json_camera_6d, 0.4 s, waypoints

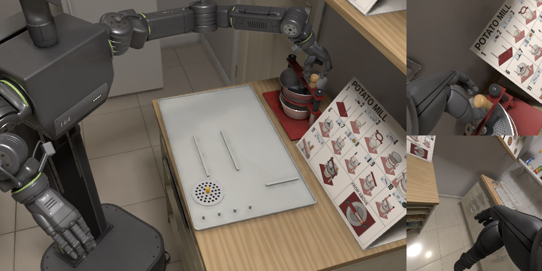R -256 190 792, -1 71 70, 84 39 -38, 81, tips 13 -10 103, 18 89 104, 3 90 105, -11 90 102, -24 88 86. L 364 -200 1321, -1 71 70, -100 -5 4, 32, tips 13 -18 104, 19 -62 105, 5 -63 104, -9 -35 49, -18 -34 44. Base. Camera 1012, 0 -71 -70
{"right": {"position": [-0.256, 0.190, 0.792], "rotation": [0.544, -0.587, 0.600, 0.839, 0.387, -0.382], "gripper": 0.081, "thumb": [0.013, -0.010, 0.103], "index": [0.018, 0.089, 0.104], "middle": [0.003, 0.090, 0.105], "ring": [-0.011, 0.090, 0.102], "little": [-0.024, 0.088, 0.086]}, "left": {"position": [0.364, -0.200, 1.321], "rotation": [-0.067, 0.701, -0.710, -0.998, -0.055, 0.041], "gripper": 0.032, "thumb": [0.013, -0.018, 0.104], "index": [0.019, -0.062, 0.105], "middle": [0.005, -0.063, 0.104], "ring": [-0.009, -0.035, 0.049], "little": [-0.018, -0.034, 0.044]}, "base": [0.000, 0.000, 0.000]}

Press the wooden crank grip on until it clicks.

{"right": {"position": [-0.257, 0.190, 0.792], "rotation": [0.544, -0.588, 0.599, 0.839, 0.387, -0.382], "gripper": 0.081, "thumb": [0.013, -0.010, 0.103], "index": [0.018, 0.089, 0.104], "middle": [0.003, 0.090, 0.105], "ring": [-0.011, 0.090, 0.102], "little": [-0.024, 0.088, 0.086]}, "left": {"position": [0.382, -0.206, 1.313], "rotation": [-0.067, 0.703, -0.708, -0.998, -0.050, 0.046], "gripper": 0.035, "thumb": [0.013, -0.015, 0.105], "index": [0.020, -0.063, 0.105], "middle": [0.005, -0.064, 0.105], "ring": [-0.009, -0.033, 0.055], "little": [-0.017, -0.033, 0.049]}, "base": [0.000, 0.000, 0.000]}
